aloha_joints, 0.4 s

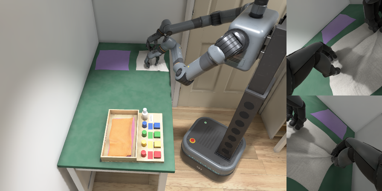R joints 55 26 -63 62 57 -42 10, 700 -42 37, -2 -1 -100, 80 60 -2, 0, tips 18 46 120, 25 60 124, 6 61 124, -13 56 121. L joints 31 18 -51 83 -2 -89 91, 597 98 28, 0 1 -100, -79 -61 0, 35, tips 17 -21 124, 26 -72 125, 6 -73 125, -15 -72 121. Torso joints 709. Base. Camera -152 1176 1051, 42 -55 -72, -79 -61 0
[0.535, 0.321, -0.888, 1.453, -0.036, -1.552, 1.588, 0.36, 0.017, -0.021, 0.124, 0.026, -0.072, 0.125, 0.006, -0.073, 0.125, -0.015, -0.072, 0.121, 0.953, 0.450, -1.102, 1.087, 0.986, -0.730, 0.177, 0.00, 0.018, 0.046, 0.120, 0.025, 0.060, 0.124, 0.006, 0.061, 0.124, -0.013, 0.056, 0.121, 0.709, 0.000, 0.000, 0.000]

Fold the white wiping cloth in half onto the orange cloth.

[0.526, 0.321, -0.893, 1.443, -0.042, -1.537, 1.595, 0.36, 0.017, -0.021, 0.124, 0.026, -0.072, 0.124, 0.006, -0.072, 0.125, -0.015, -0.073, 0.121, 0.953, 0.450, -1.102, 1.086, 0.987, -0.730, 0.177, 0.00, 0.021, 0.068, 0.108, 0.024, 0.044, 0.118, 0.006, 0.051, 0.120, -0.014, 0.057, 0.121, 0.709, 0.000, 0.000, 0.000]
